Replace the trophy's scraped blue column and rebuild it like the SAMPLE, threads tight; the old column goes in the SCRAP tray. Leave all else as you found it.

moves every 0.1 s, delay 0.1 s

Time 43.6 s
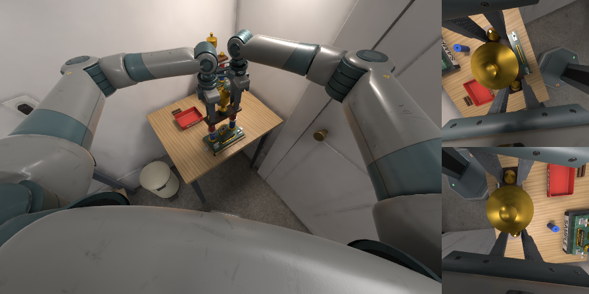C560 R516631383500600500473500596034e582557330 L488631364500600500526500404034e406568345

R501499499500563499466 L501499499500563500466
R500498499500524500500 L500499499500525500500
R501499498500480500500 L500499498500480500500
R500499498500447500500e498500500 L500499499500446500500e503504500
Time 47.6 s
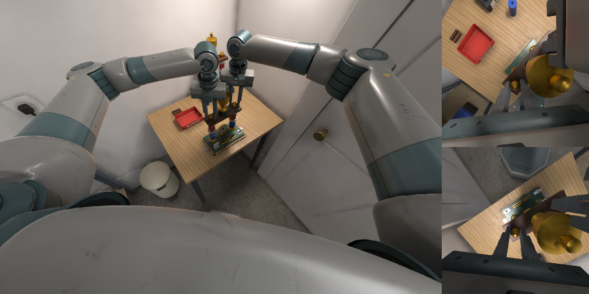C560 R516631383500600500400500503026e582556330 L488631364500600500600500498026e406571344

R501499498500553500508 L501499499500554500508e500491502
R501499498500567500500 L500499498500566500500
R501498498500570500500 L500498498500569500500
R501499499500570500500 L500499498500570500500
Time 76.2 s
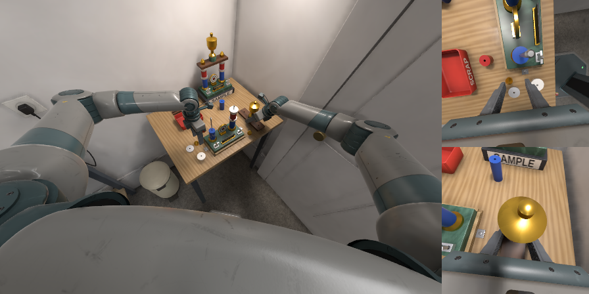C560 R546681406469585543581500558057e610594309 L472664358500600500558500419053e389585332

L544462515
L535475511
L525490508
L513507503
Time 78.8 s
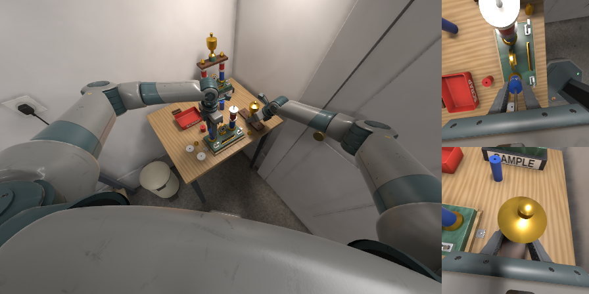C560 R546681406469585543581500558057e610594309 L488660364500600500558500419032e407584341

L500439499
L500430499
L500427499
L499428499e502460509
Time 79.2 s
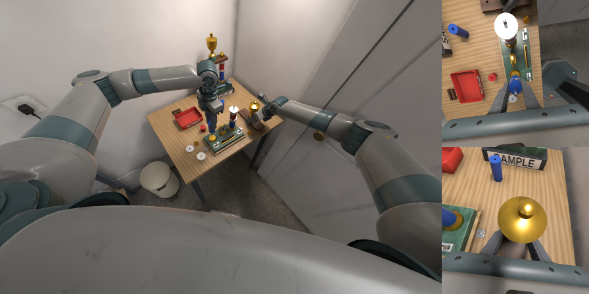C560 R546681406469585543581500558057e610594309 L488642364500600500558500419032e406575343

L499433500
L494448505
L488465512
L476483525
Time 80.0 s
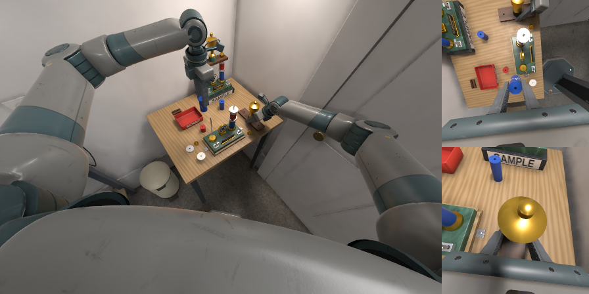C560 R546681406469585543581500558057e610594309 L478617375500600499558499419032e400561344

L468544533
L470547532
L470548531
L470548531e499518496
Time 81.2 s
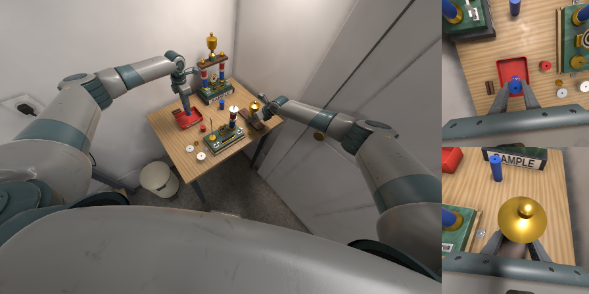C560 R546681406469585543581500558057e610594308 L450658406500600499558499419032e398577339

hold
hold
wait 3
L501498498
hold
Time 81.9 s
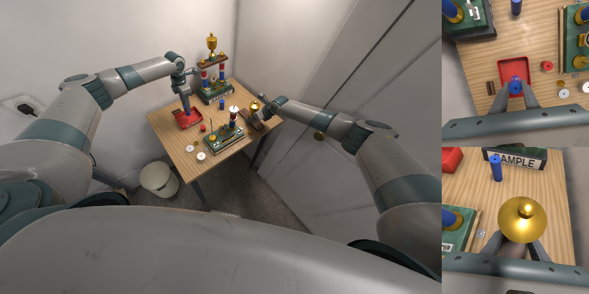C560 R546681406469585543581500558057e610594309 L450659406500600500558500419032e398577339

hold
hold
L500508499
L500518498
L500528498
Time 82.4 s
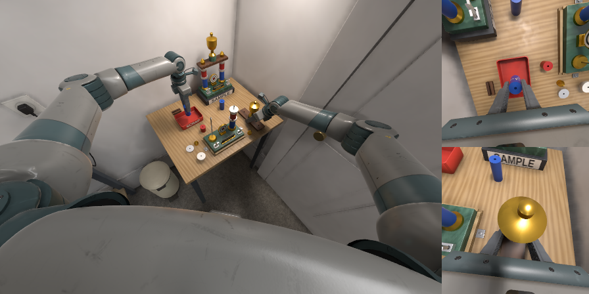C560 R546681406469585543581500558057e610594309 L450659406500600500558500419032e398578339

L500531498
L500525498501500500500
L500518498
L500508499
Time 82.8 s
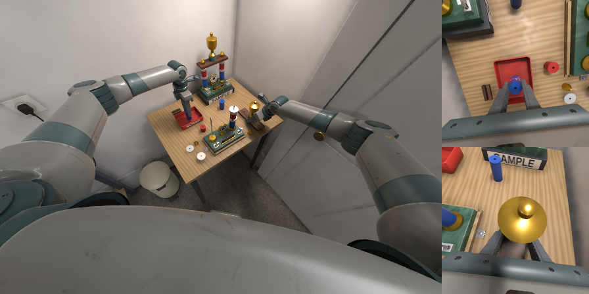C560 R546681406469585543581500558057e610594309 L450669406500600499558500419032e400583339

L500503499500500500517
hold
hold
hold
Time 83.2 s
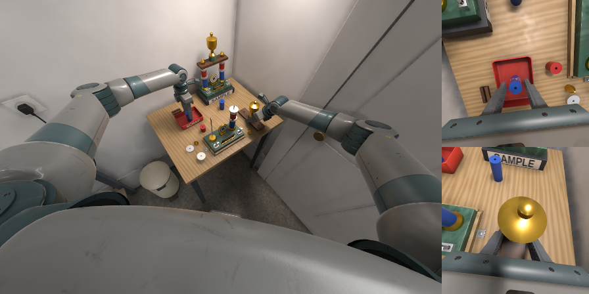C560 R546681406469585543581500558057e610594309 L450671406500600500558500419049e401584338

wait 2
L500486498e500490503
L502474499e499486504
L510469504502500498500
L521474508504500495504
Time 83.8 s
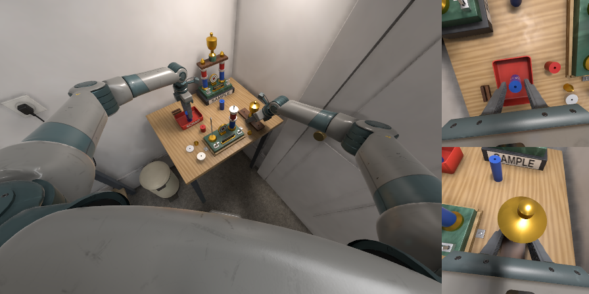C560 R546681406469585543581500558057e610594309 L450668406500600500558500419049e400582339

L537483517506500491500
L552489525508500488500
L562493529510500486500
L565495531511500485500
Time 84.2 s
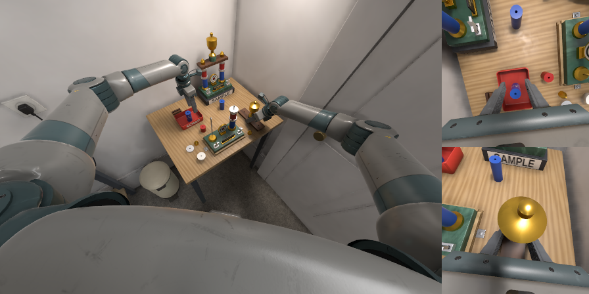C560 R546681406469585543581500558057e610594309 L460662411508599506558500419053e403581341

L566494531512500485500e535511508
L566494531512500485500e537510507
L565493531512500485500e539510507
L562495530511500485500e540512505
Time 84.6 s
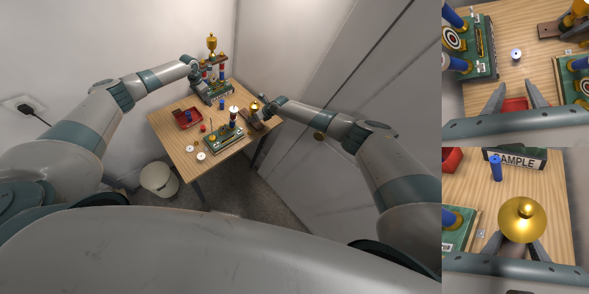C560 R546681406469585543581500558057e610594309 L482660422525595518558500418053e413584343

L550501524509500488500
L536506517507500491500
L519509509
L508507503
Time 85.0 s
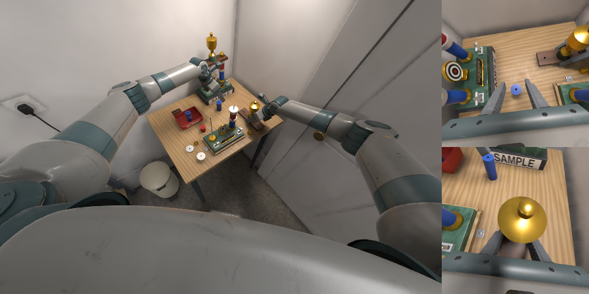C560 R546681406469585543581500558057e610594308 L501661432539588527558500418053e426588344

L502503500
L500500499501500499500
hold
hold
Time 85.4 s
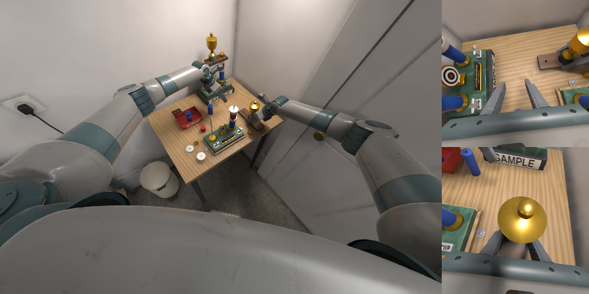C560 R546681406469585543581500558057e610594309 L503663432541587529558500418053e427589344

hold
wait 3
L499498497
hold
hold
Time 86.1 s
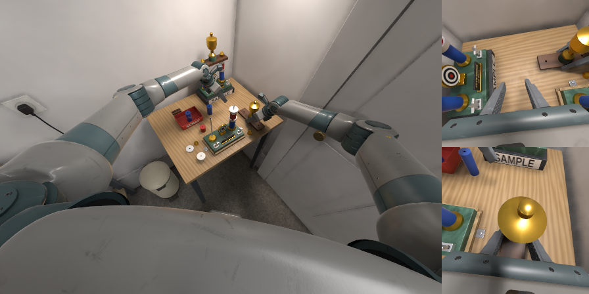C560 R546681406469585543581500558057e610594309 L502662432541587529558500418053e426589344

hold
hold
L489496493
L476494486
L459490477
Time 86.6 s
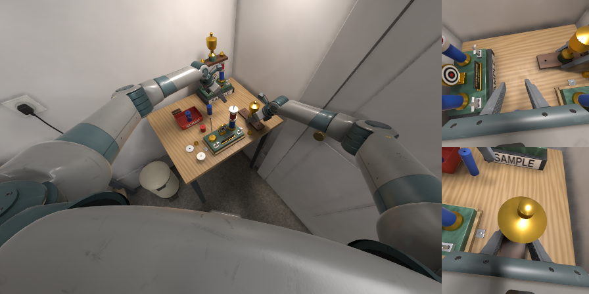C560 R546681406469585543581500558057e609594308 L501662431541587529558500418053e425590343

L450489471
L454494473
L465502479
L481507488
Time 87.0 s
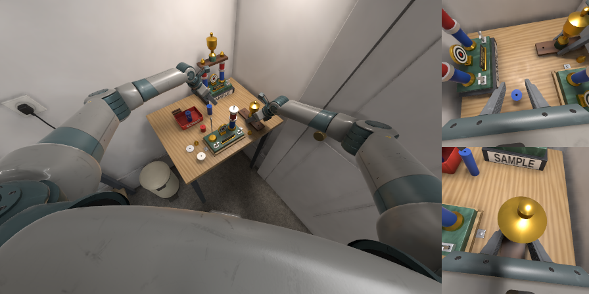C560 R546681406469585543581500558057e610594309 L485660423541586529558501418053e404590337

L492507494
L499503498
hold
hold
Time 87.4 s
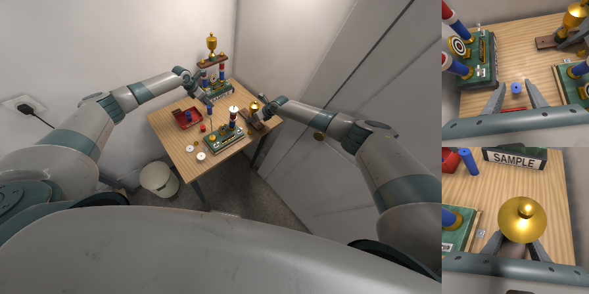C560 R546681406469585543581500558057e610594309 L483662421541587529558500418053e401591336

L500499498
hold
hold
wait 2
L501499499
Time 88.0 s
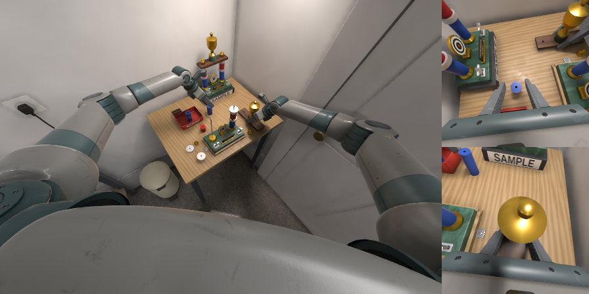C560 R546681406469585543581500558057e610594309 L483662421541587529558500418053e402591336

hold
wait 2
L501509498e507502502
L500520498
L500529498
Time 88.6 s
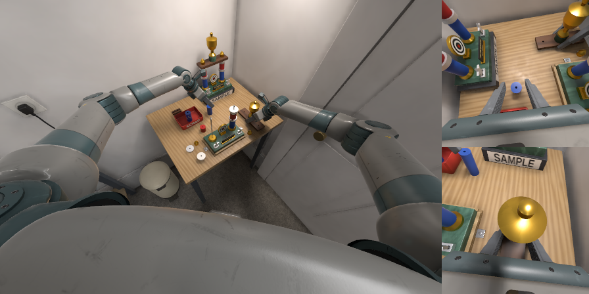C560 R546681406469585543581500558057e610594309 L483663422541587529558500418053e402591336

L500528499
L500519499
hold
hold
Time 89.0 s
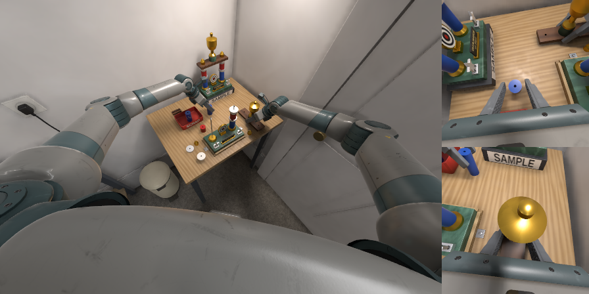C560 R546681406469585543581500558057e610594309 L483673421541587529558500418053e405595335

hold
L500499498500500500460
L500499499500500500460
L500499499500500500461
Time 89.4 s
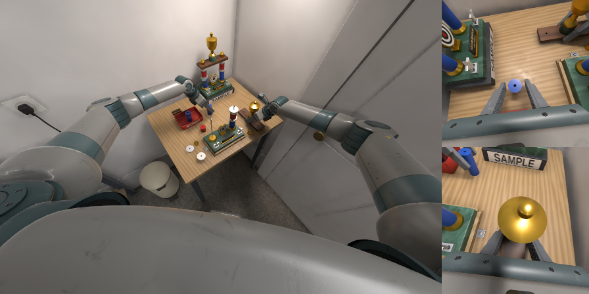C560 R546681406469585543581500558057e610594309 L483673421541587529558500418033e405596335

hold
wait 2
L501493498
L500486497
L497473489500501500500
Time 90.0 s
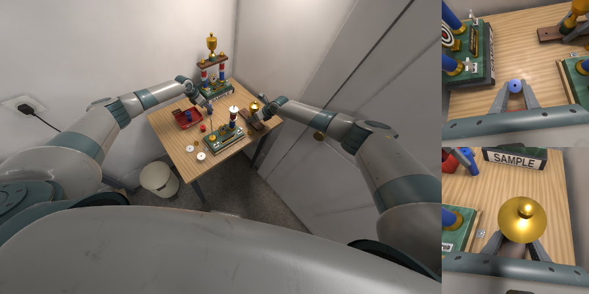C560 R546681406469585543581500558057e610594309 L483673421541587529558500418032e405595335

L492463478500503500500
L487456464500506500500
L483453455500508500500
L481452449500509500500e454476484
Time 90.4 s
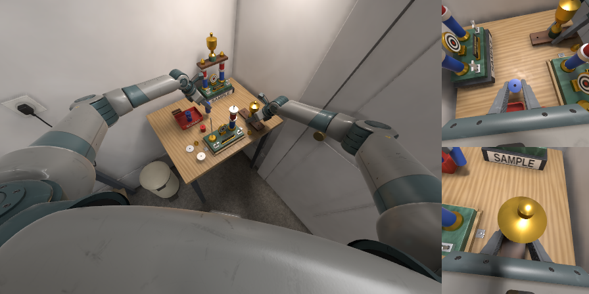C560 R546681406469585543581500558057e610594309 L480661414542587528555501416032e396591333

L482453447499509500500
L487453446499509500500
L494452445499509500500
L506451447499510500500
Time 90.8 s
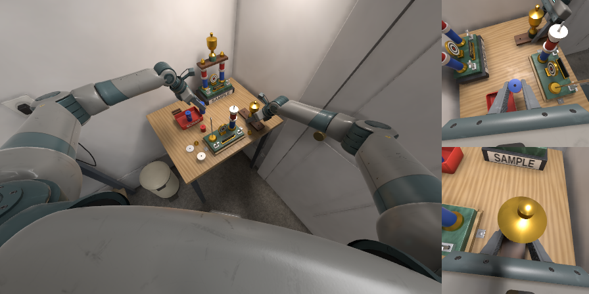C560 R546681406469585543581500558057e610594309 L474643395544587523545501411032e378581326

L516451448499510500500
L525452450499510500500
L529453452499509500500
L531455453499509500500
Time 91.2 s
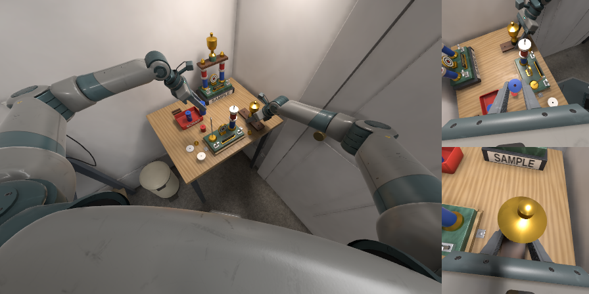C560 R546681406469585543581500558057e610594309 L479629380546587519536501407032e375577325

L529459456499508500500e510484513
L523472465499507500500
L516487475
L509500486
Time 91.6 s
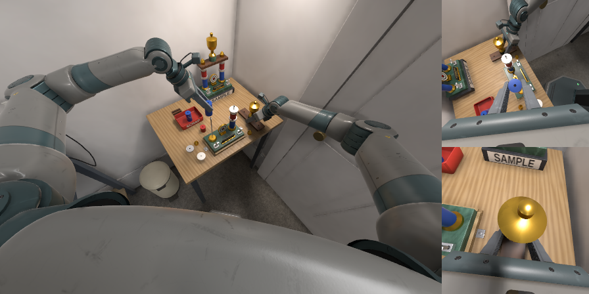C560 R546681406469585543581500558057e610594309 L488617367547587514528501404032e377571328

L504505494500501499500
L501505497
hold
hold
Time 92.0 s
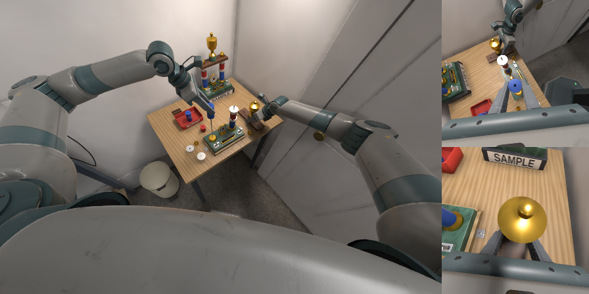C560 R546681406469585543581500558057e610594309 L490618364548587513527500404032e378572328

L501499499
hold
hold
hold
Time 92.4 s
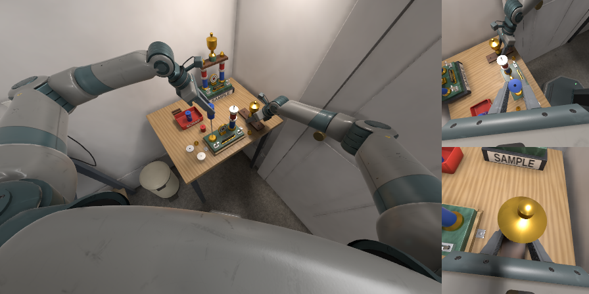C560 R546681406469585543581500558057e610594309 L490619365548587513527500404032e378572329

L500502498
L499506498500499500500
L499510498500493500500
L499512500500483500500
L500509500500469501500e512528500
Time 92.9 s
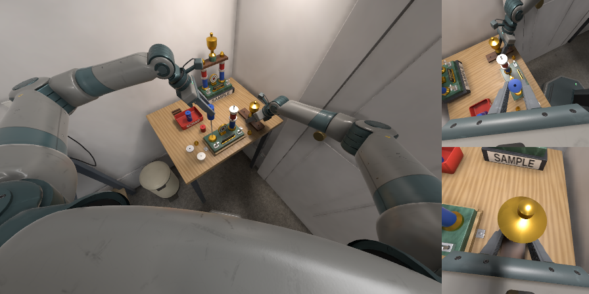C560 R546681406469585543581500558057e610594309 L490620364548587514529500404032e377573328

L500506500501458501500e526549501
L500501500501461500500e530551501
L500500500501474500500
hold
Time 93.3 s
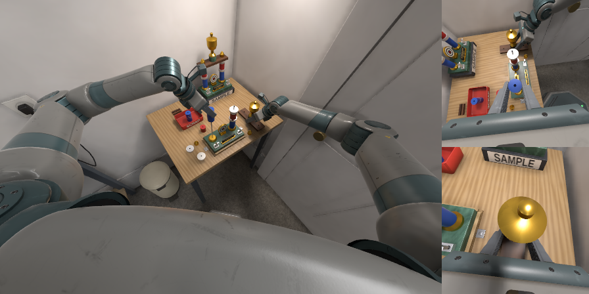C560 R546681406469585543581500558057e610594309 L489623365538587532564501423032e383586328

hold
hold
L500499499
hold
L500499499
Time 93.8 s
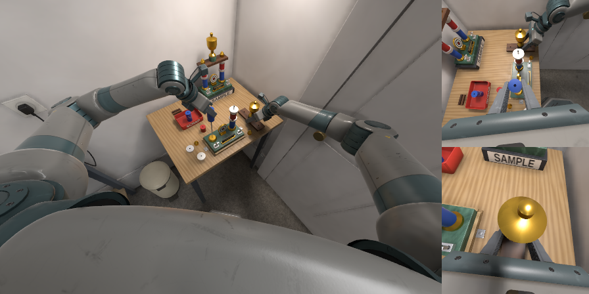C560 R546681406469585543581500558057e610594309 L489623365535587536571501430032e386589328

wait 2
L500510499500502500500
L500523499500503500500
L500541499500506500500
L500552498500507499500
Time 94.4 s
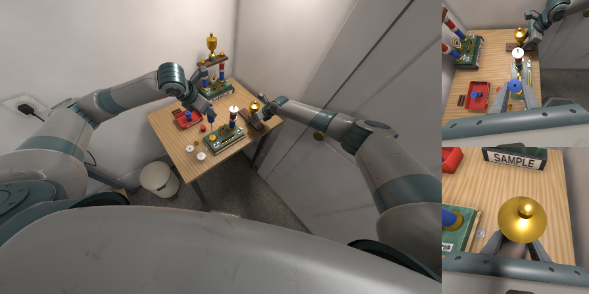C560 R546681406469585543581500558057e610594309 L489626365535587535570501429032e385590327

L500560498500508499500
L500562498500509500500
L500557498500508500500
L500548498501507500500
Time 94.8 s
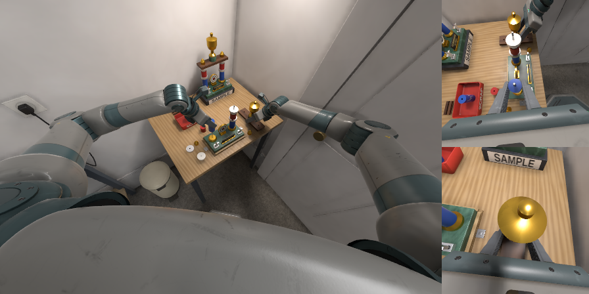C560 R546681406469585543581500558057e610594309 L489646365539587531563500423032e382598321

L500535498501504500500
L500522499
L500511499500501500500
L500504499500500500521
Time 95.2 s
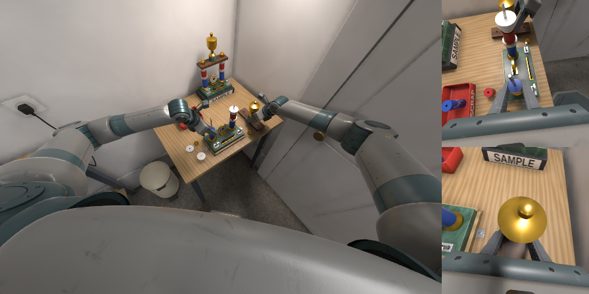C560 R546681406469585543581500558057e610594309 L489660365541586529558500419032e382604316

hold
hold
hold
hold
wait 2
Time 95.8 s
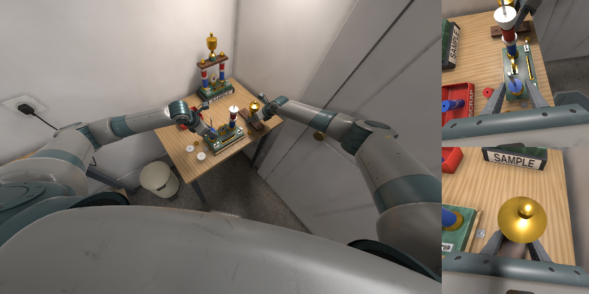C560 R546681406469585543581500558057e610594309 L489661365541586529558500419053e382604316

L501482499
L499466498500500501500
L493461496499500503500
L483472492496501506510
L469493486493501510500
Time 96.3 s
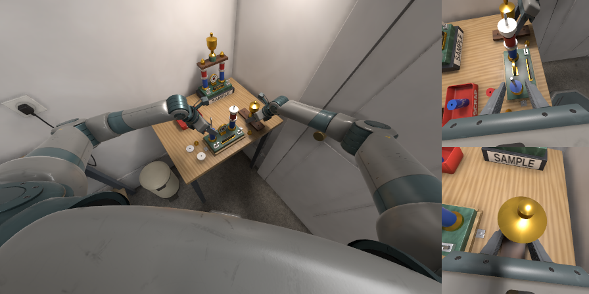C560 R546681406469585543581500558057e610594309 L489653365540587529558500419053e381601318

L456510482489500514500
L451528480487500517500
L450538480487500519500
L452546480486500520500e502500502
